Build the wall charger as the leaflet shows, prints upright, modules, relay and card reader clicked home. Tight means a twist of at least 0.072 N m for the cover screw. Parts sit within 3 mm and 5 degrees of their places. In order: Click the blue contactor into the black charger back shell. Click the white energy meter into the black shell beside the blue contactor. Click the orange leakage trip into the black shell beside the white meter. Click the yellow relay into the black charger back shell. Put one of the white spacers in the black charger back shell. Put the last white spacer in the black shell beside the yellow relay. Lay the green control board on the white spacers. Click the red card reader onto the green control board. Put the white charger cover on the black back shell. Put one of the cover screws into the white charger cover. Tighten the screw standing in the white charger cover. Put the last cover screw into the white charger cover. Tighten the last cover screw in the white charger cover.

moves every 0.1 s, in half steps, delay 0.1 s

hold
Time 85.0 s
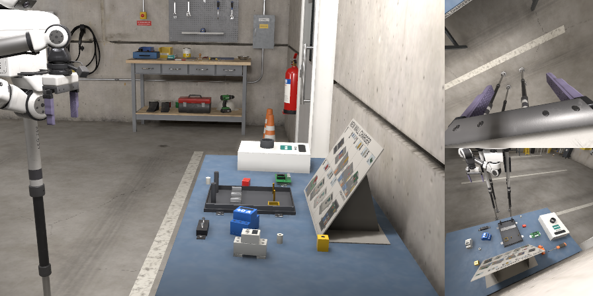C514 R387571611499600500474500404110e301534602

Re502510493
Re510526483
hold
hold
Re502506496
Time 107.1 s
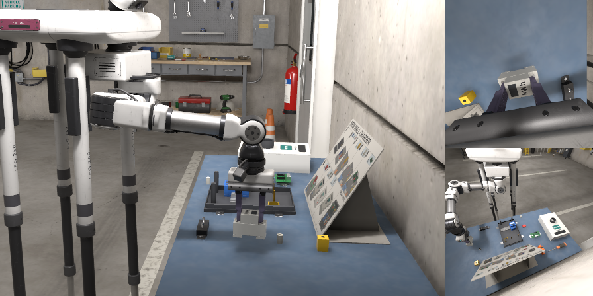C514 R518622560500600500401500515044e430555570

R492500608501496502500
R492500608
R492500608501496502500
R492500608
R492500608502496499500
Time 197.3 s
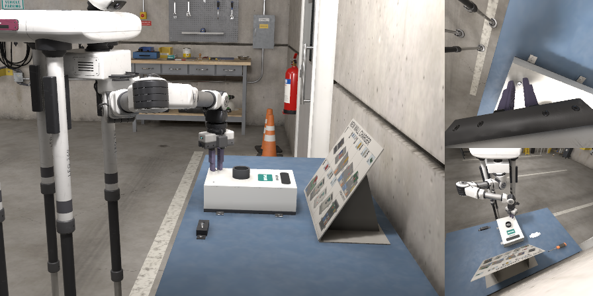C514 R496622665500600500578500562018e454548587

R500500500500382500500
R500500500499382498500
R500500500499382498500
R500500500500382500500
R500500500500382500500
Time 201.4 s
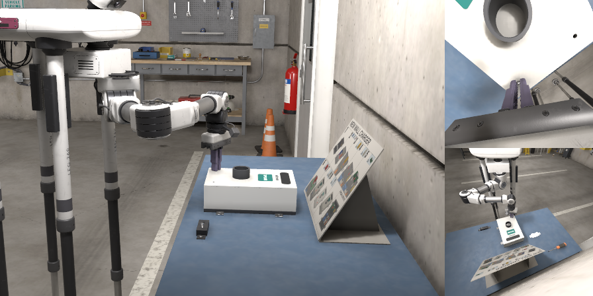C514 R496622666500600501429500429008e456564585

R499500496498618501500
R499500496498618501500
R498500494498618501500
R498500494498618501500
R498500494500618503500
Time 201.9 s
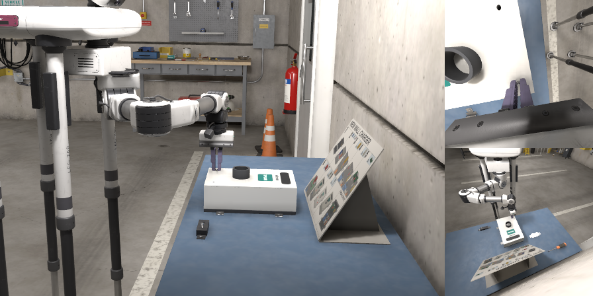C514 R496622666501600501401500516008e456563585

R496500495500618503500
R496498495500618503500
R496498495500618503500
R495498496500618503500
R495498496498618504500
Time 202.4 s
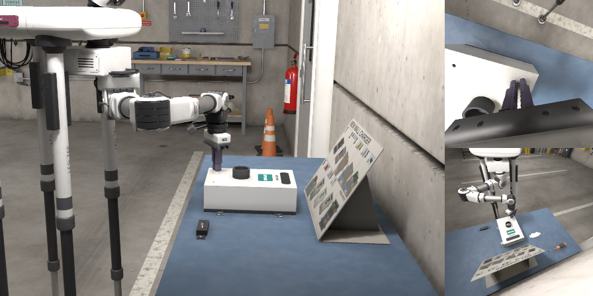C514 R496622666501600501475499597008e455559585

R495498496498616504500
R495498496500616503500
R493498498500618503500
R494498499500618503500
R494498499500618503500
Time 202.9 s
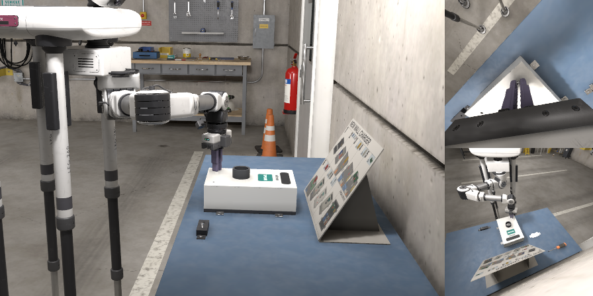C514 R496622665501600500563499578008e455556585

R494498499501618502500
R496498501501618502500
R497498500501610502510
R497498500501570502500
R497498500501528502500
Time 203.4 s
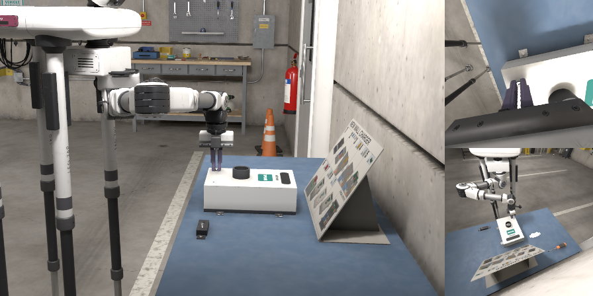C514 R496623665501600500599499489008e455551586

hold
R500500500501492502500
R500500500500452500500e498512501
R500500500500410500500
R500500500499388498500
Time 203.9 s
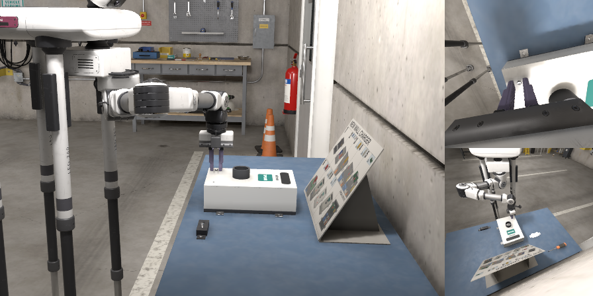C514 R496622665500600500599500516018e454553586

R501498502499384498500
R498500501499382498500e503522498
R500500500500382500500
R500502500500382500500
R500500500500382500500
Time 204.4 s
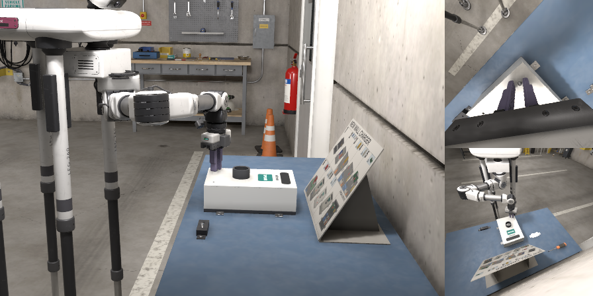C514 R496622665500600500546500589018e455556585

R500500500499382498500
R500500500499384498500
R500500500500382500500e502518499
R500500500500382500500
R500500500500382500500
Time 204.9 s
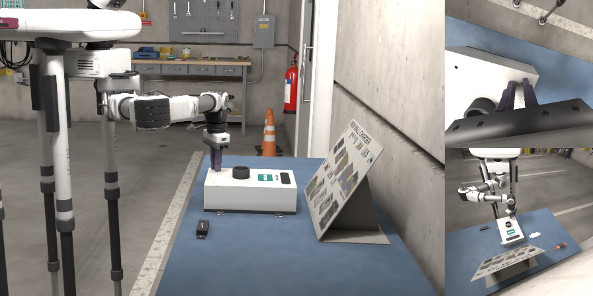C514 R496622665500600500438500578018e455560585

R500500500499382498500
R500500500499382498500
R500500500500384500500
R500500500500384500500e502520499
R500500500500382500500
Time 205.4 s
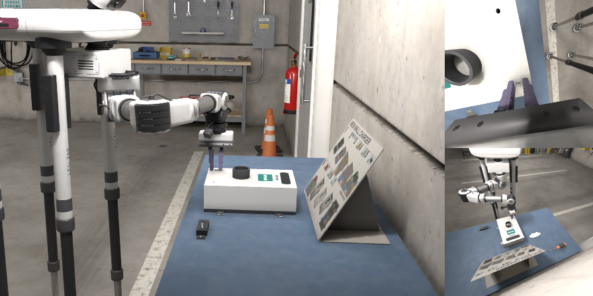C514 R496622665500600500401500486018e455563585

R500500500500382500500
R500502500500382500500
R500500500500382500500e499510498
R500500500500382500500
R500500500500382500500
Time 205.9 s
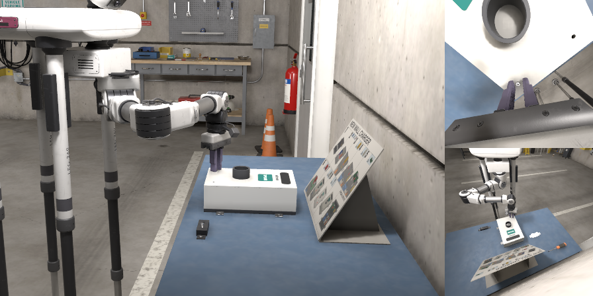C514 R496623665500600500463500407018e456566585

R500498500500382500500
R500500500499382498500
R500500500499384498500
R500500500500384500500
R500500500500390500500
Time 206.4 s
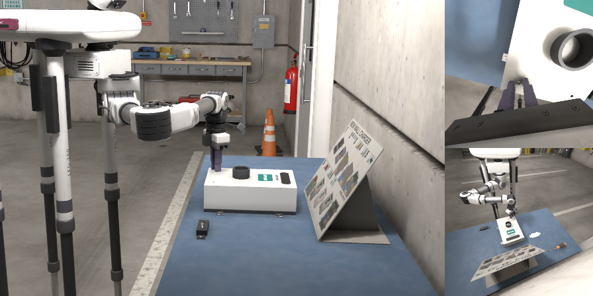C514 R496622665500600500553500415018e456567585

R500500500500428500500
hold
R500500500500496500500
R500500500500500500482
hold
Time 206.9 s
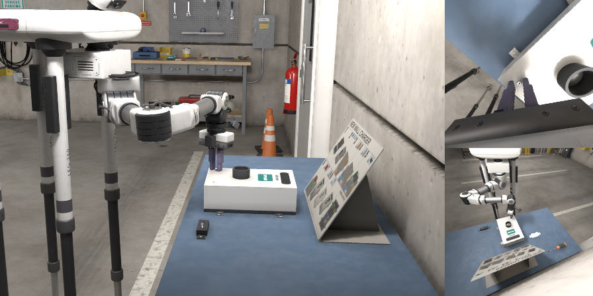C514 R496622665500600500584500445018e456568585

hold
R500500500
hold
hold
R500500500500546500500e502506499
R500500500500592500500
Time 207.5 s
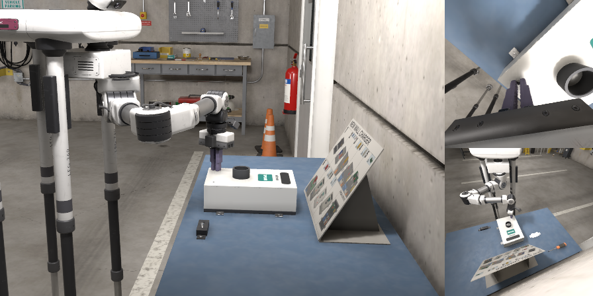C514 R496622665500600500583500445007e456568585

R500500500500616500500
R500500500500618500500
R500500500500618500500
R502500499500618500500
R500500497500618500500e496494498
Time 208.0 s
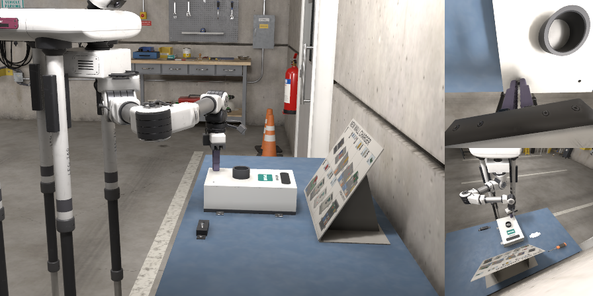C514 R495622665500600500495500400007e456566585

R500500497500618500500
R500500497500618500500
R500500497500618500500e499492498
R501500494500618500500
R499500496500618503500
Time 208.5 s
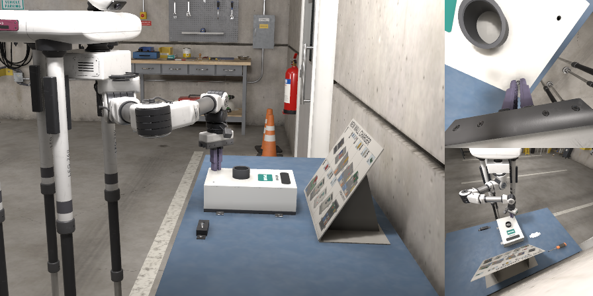C514 R496622666500600500416500446007e456564585

R498500494500618503500
R498500494498618501500
R498500494498618501500
R496500495498618501500
R495500494500618503500
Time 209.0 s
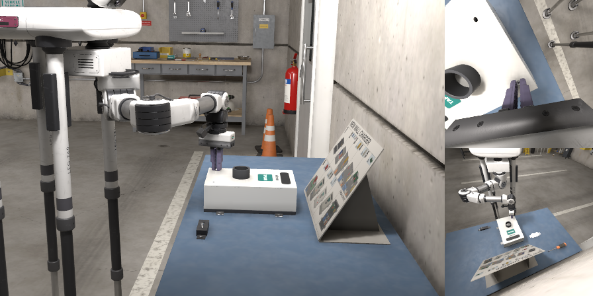C514 R496622666501600501411500545007e455562585

R495500494500618503500
R494500495498618504500
R494500495498618504500e501492502
R495500496501618504500e498494501
R493500498501618504500
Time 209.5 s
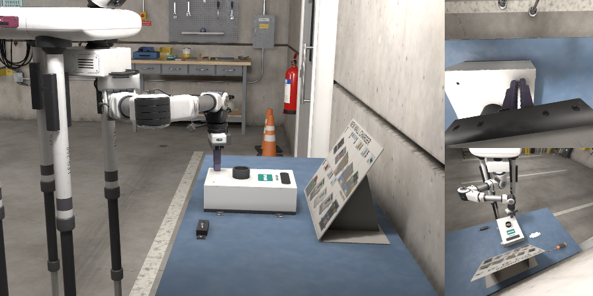C514 R496622665501600500495500600007e455558585

R493500498500618503500
R494500499500616503500
R494500499500616503500
R494500499500618503500
R496500501501618502500e498488501
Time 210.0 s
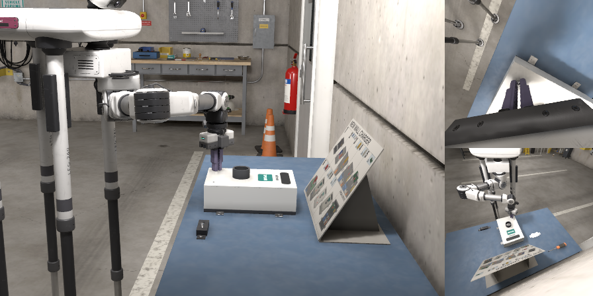C514 R496622665501600500589499546007e455553586

R496500501501610502510
R496500501501570502500
R498500501501528502500
hold
R500500500501492502500
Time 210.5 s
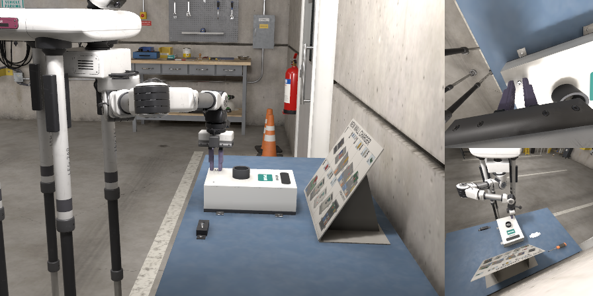C514 R496622665500600500599500484017e455551586

R500500500500454500500
R500500500500412500500
R500500500500388500500
R500500500500382500500e500518497
R500500500499382498500
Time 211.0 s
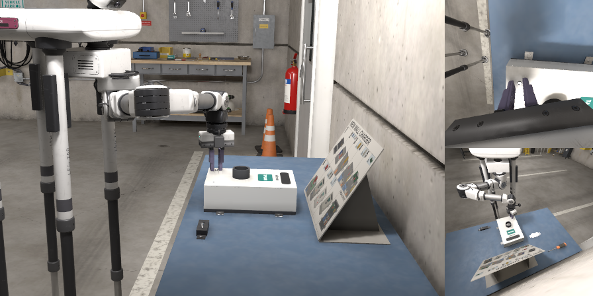C514 R496622665500600500594500535017e455553586

R500500500499382498500
R500498500500382500500
R500500500500382500500
R500500500500382500500e501524494
R500500500502382499500
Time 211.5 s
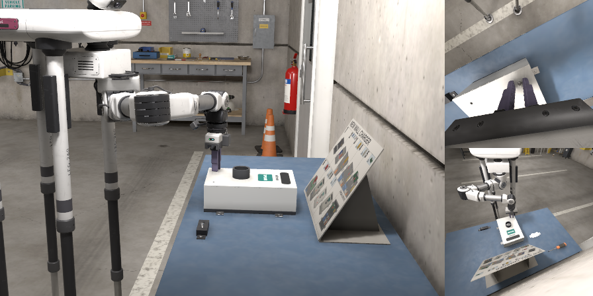C514 R496622665500600500516500599017e455557585

R500500500500382500500
R499502498499382498500
R500500500499382498500
R500500500500384500500
R500500500500384500500e500514500
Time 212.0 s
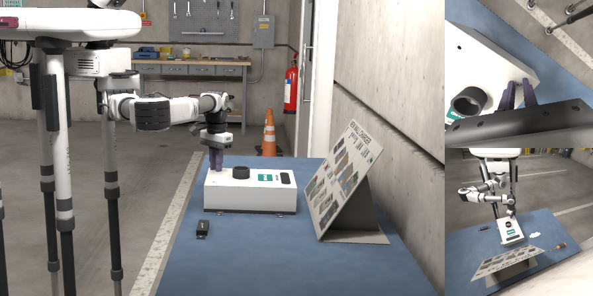C514 R496622665500600500416500555017e455561585

R500500500500382500500
R500500500500382500500
R500498500500382500500
R500500500500382500500
R500500500500382500500
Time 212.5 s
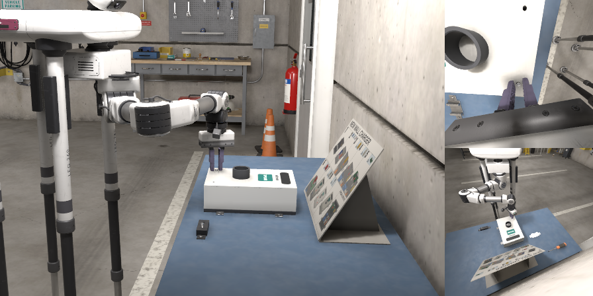C514 R496622665500600500406500465017e455564585

R500500500500382500500
R500500500500382500500
R500500500500382500500
R500500500502384499500
R500500500502384499500
